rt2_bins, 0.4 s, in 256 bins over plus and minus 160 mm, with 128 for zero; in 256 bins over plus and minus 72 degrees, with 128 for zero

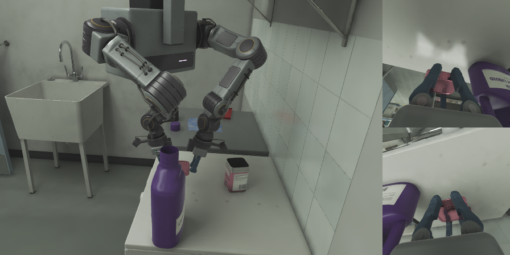R 133 -64 119, 17 16 -97, -66 75 0, 18. L 214 7 118, -18 -16 -97, 66 -75 0, 18. Base. Camera 770 -648 639, -61 69 -39, 74 67 4

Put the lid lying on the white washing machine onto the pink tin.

0 160 168 165 128 128 134 192 156 172 165 128 128 134 191 128 128 128
